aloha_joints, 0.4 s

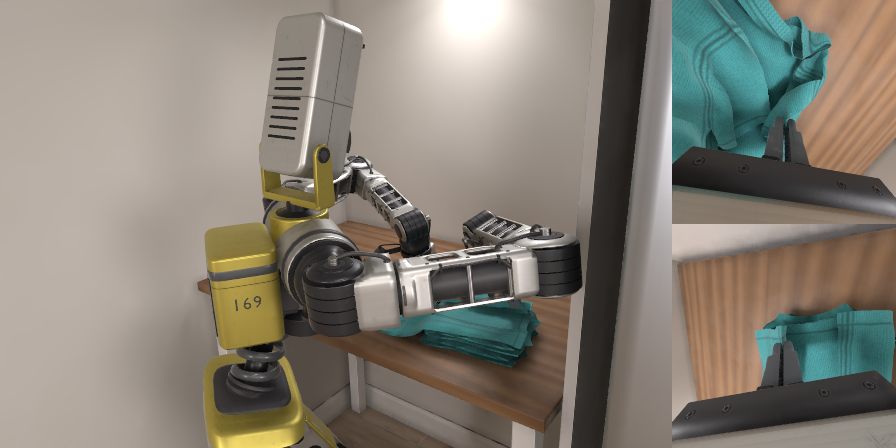R joints 94 13 -100 97 -114 71 -50, 493 38 887, 46 14 -88, -55 -73 -40, 2. L joints 95 48 -107 133 69 -92 43, 356 202 852, 23 24 -94, 64 69 34, 5. Torso joints 343. Base. Camera -104 -887 1424, 22 93 -31, 97 -25 -6
[1.657, 0.835, -1.859, 2.319, 1.202, -1.601, 0.759, 0.04, 1.644, 0.229, -1.738, 1.691, -1.998, 1.236, -0.868, 0.02, 0.343, 0.000, 0.000, 0.000]

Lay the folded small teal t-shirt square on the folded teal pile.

[1.646, 0.820, -1.864, 2.329, 1.193, -1.608, 0.785, 0.00, 1.632, 0.262, -1.752, 1.743, -2.041, 1.219, -0.838, 0.02, 0.343, 0.000, 0.000, 0.000]
